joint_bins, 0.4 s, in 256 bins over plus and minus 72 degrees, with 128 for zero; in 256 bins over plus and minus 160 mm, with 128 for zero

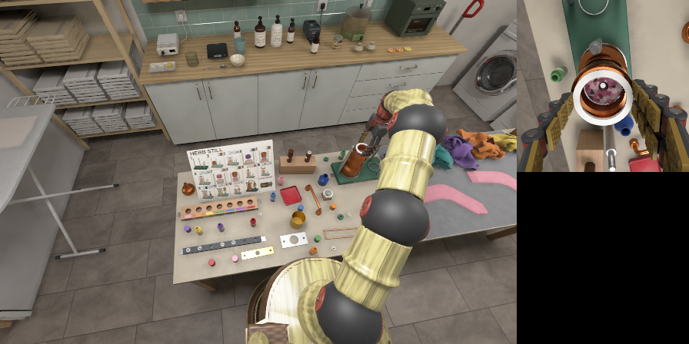R joints 28 53 16 54 0 56 -120, 715 -363 1048, 0 0 -100, -100 -3 0, 70. Torso joints 417. Base. Camera 50 184 1895, 53 -2 -85, -3 -100 0

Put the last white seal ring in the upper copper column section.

128 129 128 128 128 127 128 113 128 128 128 128
